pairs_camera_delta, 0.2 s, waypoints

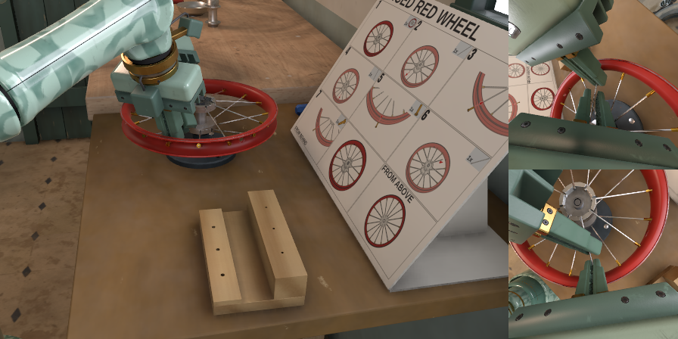R -118 -50 741, 8 65 75, 95 18 -26, 2. L -106 -71 767, 36 91 -19, -66 40 64, 10. Base. Camera 406, 3 -86 -50

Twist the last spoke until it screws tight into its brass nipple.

R: position x=+0 y=+1 z=-1 rotation rx=-0.1 ry=+0.0 rz=+0.0 grip=-2 | L: position x=+1 y=+0 z=+1 rotation rx=+3.3 ry=-5.9 rz=+6.5 | base forward=+0 left=+0 turn_left=+0.0
